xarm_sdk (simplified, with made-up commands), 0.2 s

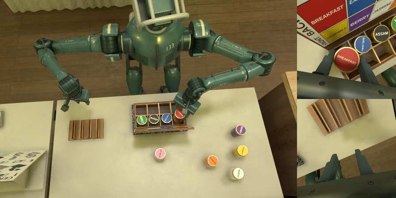R 308 -378 914, 0 0 -100, -22 -98 0, 40. L 400 99 924, 26 -22 -94, -66 -76 0, 51. Base. Camera 698 -67 1929, -36 2 -93, 5 100 0
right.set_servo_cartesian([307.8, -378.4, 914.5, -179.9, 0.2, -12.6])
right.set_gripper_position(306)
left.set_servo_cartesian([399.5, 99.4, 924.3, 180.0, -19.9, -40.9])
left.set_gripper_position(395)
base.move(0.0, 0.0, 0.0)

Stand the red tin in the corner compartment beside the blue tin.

right.set_servo_cartesian([307.8, -378.3, 914.4, -179.9, 0.2, -12.6])
left.set_servo_cartesian([399.7, 100.4, 902.1, 179.9, -19.9, -41.4])
left.set_gripper_position(334)
base.move(-0.1, 0.0, 0.0)
